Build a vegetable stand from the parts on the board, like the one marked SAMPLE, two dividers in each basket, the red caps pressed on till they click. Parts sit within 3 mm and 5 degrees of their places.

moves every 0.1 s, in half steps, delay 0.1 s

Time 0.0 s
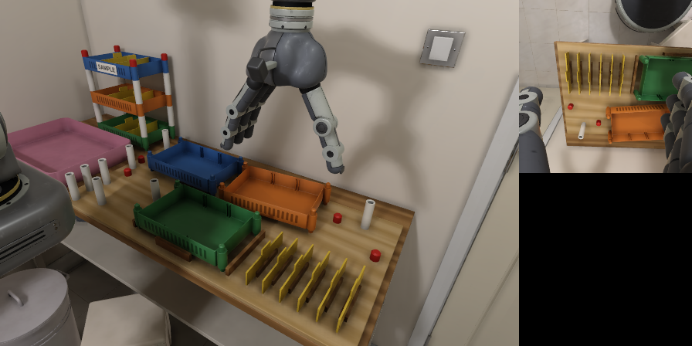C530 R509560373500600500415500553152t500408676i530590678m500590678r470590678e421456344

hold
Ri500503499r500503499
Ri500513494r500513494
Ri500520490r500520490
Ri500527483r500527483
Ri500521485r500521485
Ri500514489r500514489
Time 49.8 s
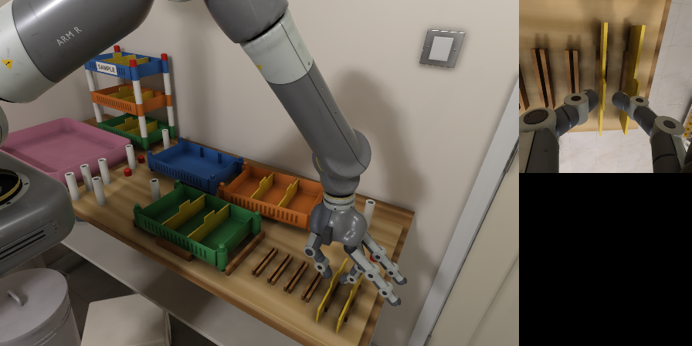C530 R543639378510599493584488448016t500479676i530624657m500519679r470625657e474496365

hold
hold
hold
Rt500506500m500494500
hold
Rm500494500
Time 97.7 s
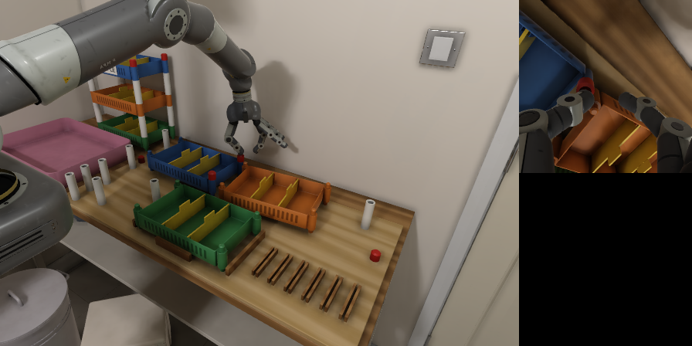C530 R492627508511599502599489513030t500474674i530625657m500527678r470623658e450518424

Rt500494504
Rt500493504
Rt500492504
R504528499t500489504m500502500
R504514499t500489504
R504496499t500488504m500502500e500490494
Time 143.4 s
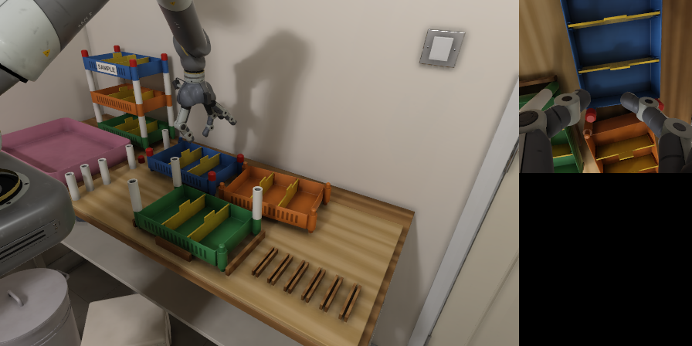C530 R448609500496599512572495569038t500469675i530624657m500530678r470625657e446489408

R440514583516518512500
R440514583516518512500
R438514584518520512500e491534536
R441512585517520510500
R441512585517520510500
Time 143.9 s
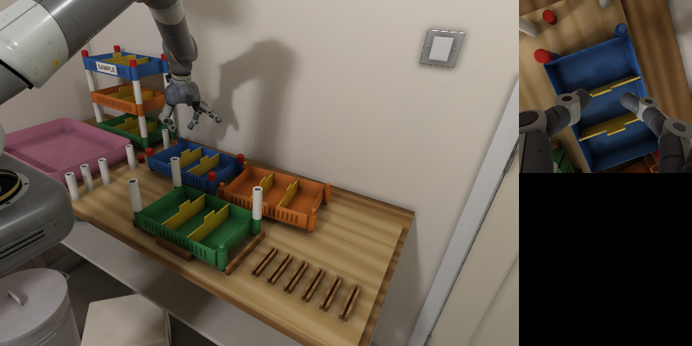C530 R431613524488596527584495553038t500469675i530624657m500530678r470625657e442499419

R438514584519520509500
R438514584519520509500
R440514583521520507500
R441516581521518507500
R449522570518516505500
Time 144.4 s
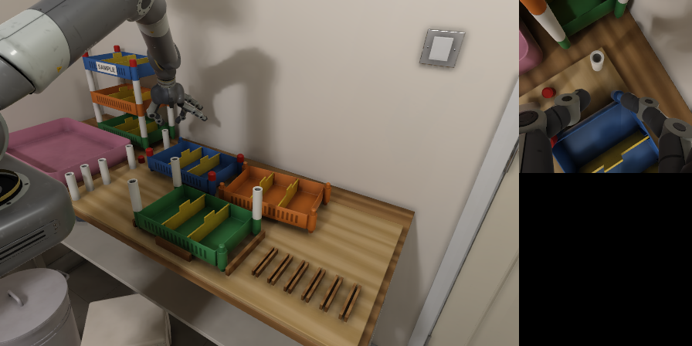C530 R414617548487589544593496536038t500469675i530624657m500530678r470625657e431508431

R460526557514514505500
R473530539511510501500
R487528520508506500500
R496516507
hold
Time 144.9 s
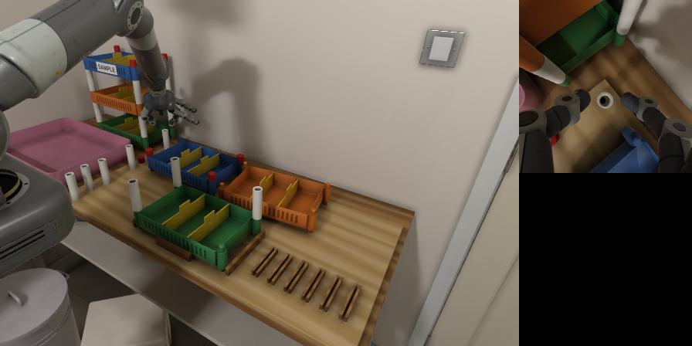C530 R407624558489585552596496528038t500469675i530624657m500530678r470625657e424514437

R502500499
hold
R500502500
R500520500
R502540499e507528509
R502542501t500502500i500499501m500495499r500498501
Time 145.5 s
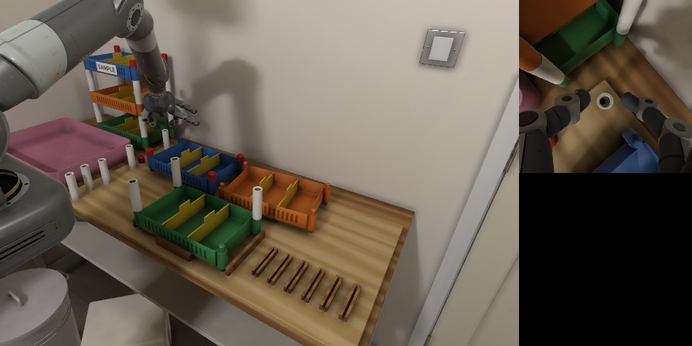C530 R407627557489585552596495528038t500469675i530624657m500530678r470625657e424518438

R504534501i500501500m500497500r500501500
R502522499500500500500i500500501m500497500r500500501
R499514498t500505499i500495504m500493498r500497503
R500506500t500501500i500499500m500499500r500499500
Rt500504499i500499501m500494498r500499501
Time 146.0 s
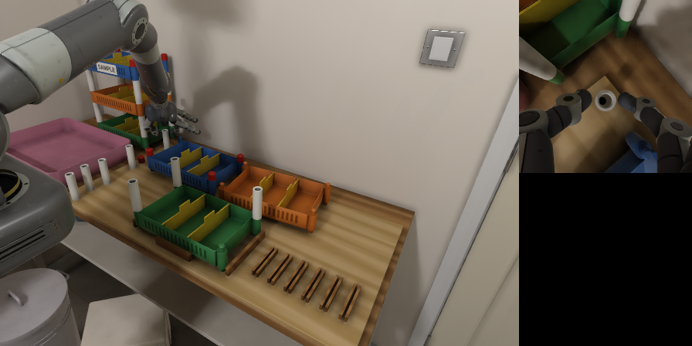C530 R407635558489585552596495528028t500472675i530621660m500523677r470622660e424522440

Rt500500501i500503497m500500501r500504496
Rt500503499i500498502m500495499r500502498
Rt500503501i500502498m500499502r500504496
hold
Rt500503501m500503501
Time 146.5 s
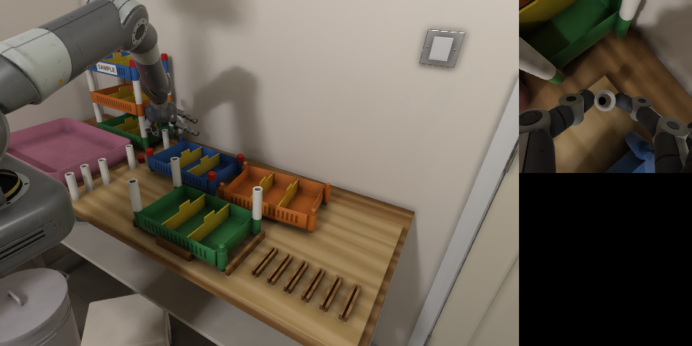C530 R407635558489585552596495528023t500475676i530624658m500521678r470620662e424522440

Rt500501500i500501500m500497499r500505496
Rt500504498i500495504m500491497r500502499
Rt500507497i500493506m500485495r500496503
Ri500493506m500487495r500491507
Rt500509497i500492506m500487495r500491507
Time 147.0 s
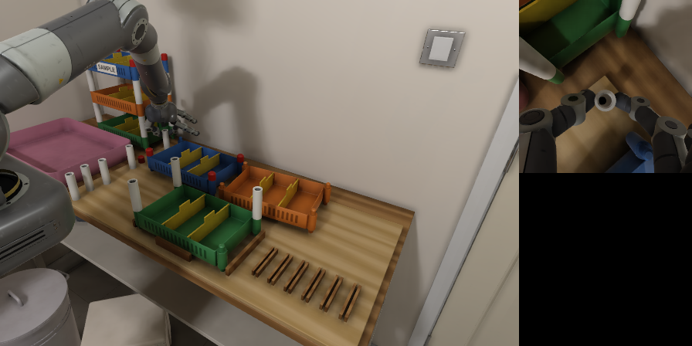C530 R407635558489585552596495528019t500476675i530619662m500519677r470615665e424522440

Ri500492506m500487496r500495504
Ri500492505r500498501
Ri500492505r500499501
Ri500492505
R500496500i500492505r500496502
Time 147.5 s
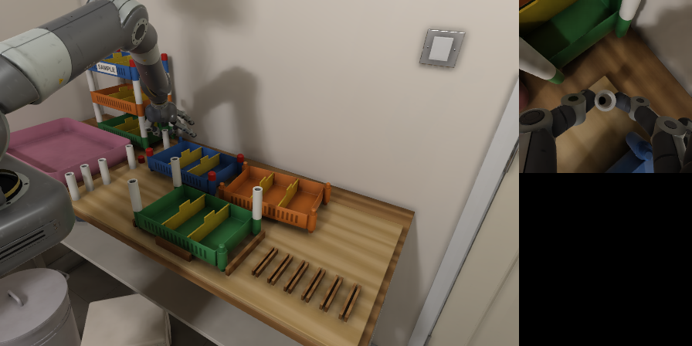C530 R407635558489585552596495528019t500476675i530607670m500519678r470609670e424522440

R500484500i500492505r500498501
R501470498i500492504r500498501
R508456483m500488495r500496502
R516448467
R523440448i500497501m500488496r500496502
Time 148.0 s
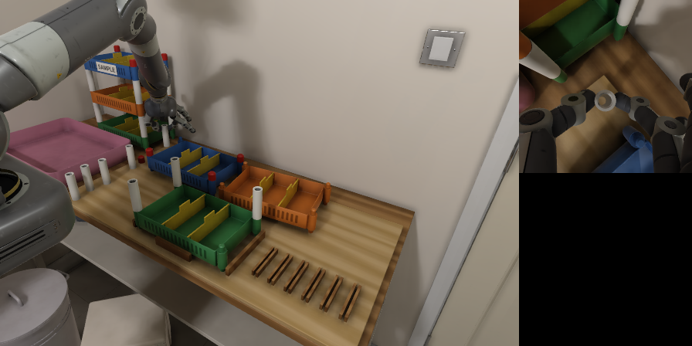C530 R409626554489584552596495528019t500476675i530597675m500519677r470603673e426513436

R529436434r500496502
R533436424
R536440420m500487495r500496502
R539450415
R539458410
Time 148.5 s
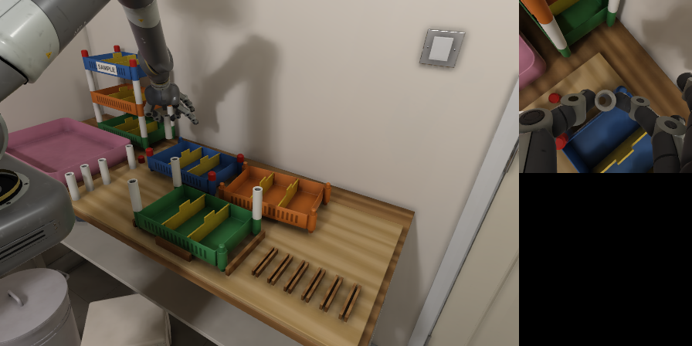C530 R418609533489584553596495528019t500477675i530594676m500519678r470598675e433491419

R543466407
R542468405e542456420
R540470406
R543470407
R543470407
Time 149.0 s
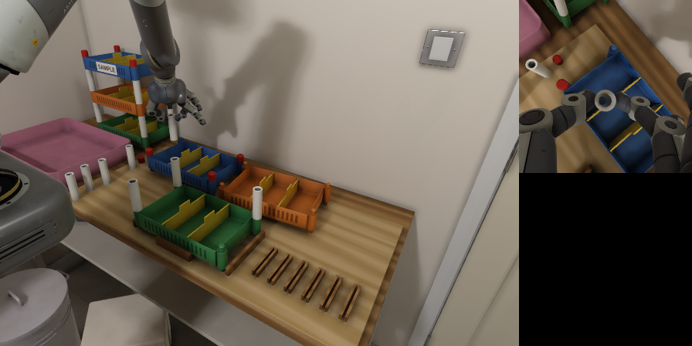C530 R430600507490584553596495527019t500477675i530594676m500519678r470597675e442477396

R542470405
R543470407
R541472410e514476409
R540474412e500476411
R540474412e494478412
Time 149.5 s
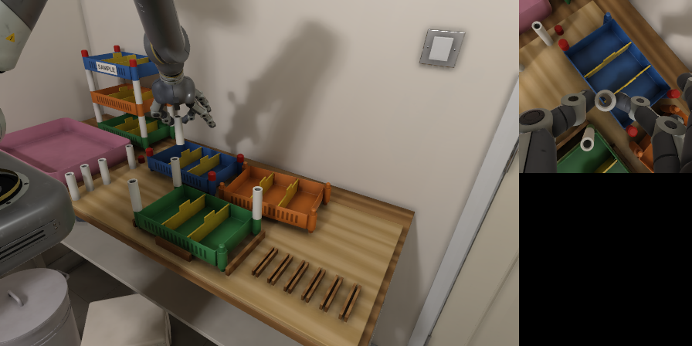C530 R441592481490584552596495527019t500477675i530594676m500519678r470597676e445469370

R541480408e492482413
R544490405e492486417
R546502404e497494422
R544512405e507504421
R544518405
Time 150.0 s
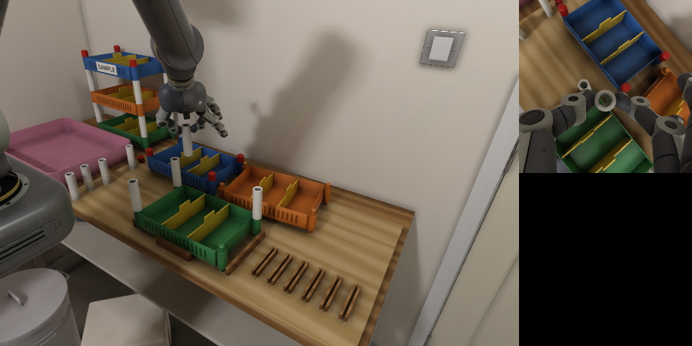C530 R453591455489585552596495528019t500477675i530594676m500519678r470597676e444466347

R544518405
R542518403
R544518403
R544518405
R544518405
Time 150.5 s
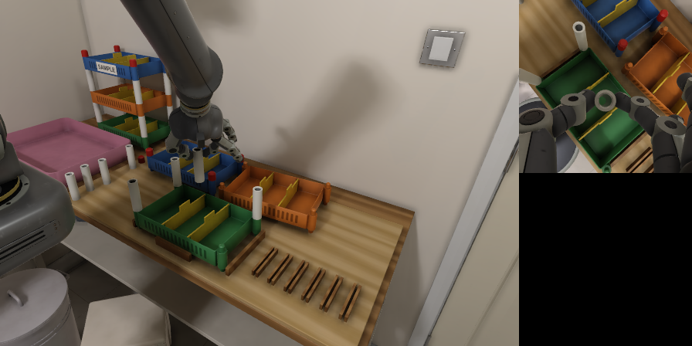C530 R465596428489584553596495528019t500477675i530594676m500519678r470597676e444471324

R542518405
R542518405
R541518410
R537518417
R531522431
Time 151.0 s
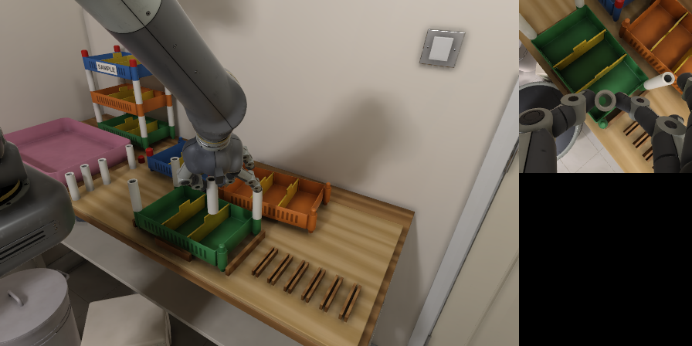C530 R477601402489584553596495528019t500477675i530594676m500519678r470597676e440477306

R526524445
R516528469
R507530488
R500522500
hold
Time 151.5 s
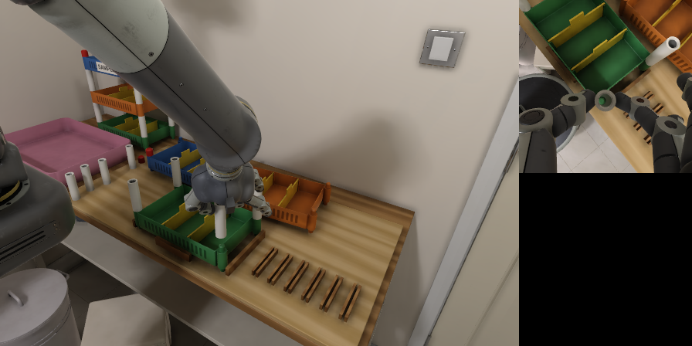C530 R480608394489584552596496528019t500477675i530594676m500519678r470597676e443482302

hold
hold
R501516502
R501532502501500502500
R502528499
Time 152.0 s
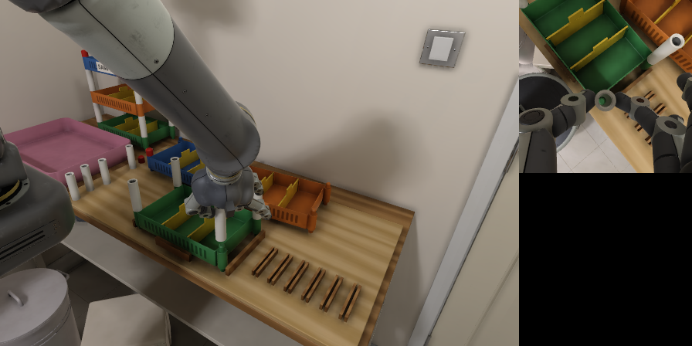C530 R480611394488584552596496528019t500477675i530594676m500519678r470597676e446484302

R502518499
R500514500
R498516501
R500516500
R500514500
